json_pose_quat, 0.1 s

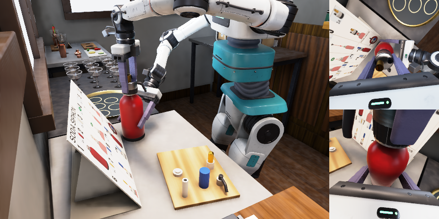R 526 106 815, 51 63 -59, 77 -63 0, 93. L 516 95 965, 0 0 -100, -47 -88 0, 59. Base. Camera 487 972 1295, -11 -89 -45, -99 13 -2
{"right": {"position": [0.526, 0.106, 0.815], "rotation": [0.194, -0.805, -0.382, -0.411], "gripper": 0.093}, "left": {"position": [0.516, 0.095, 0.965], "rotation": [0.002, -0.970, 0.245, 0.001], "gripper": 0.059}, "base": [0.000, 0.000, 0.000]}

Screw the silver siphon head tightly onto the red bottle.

{"right": {"position": [0.526, 0.106, 0.817], "rotation": [0.195, -0.805, -0.382, -0.411], "gripper": 0.083}, "left": {"position": [0.516, 0.095, 0.966], "rotation": [0.002, -0.953, 0.304, 0.001], "gripper": 0.049}}
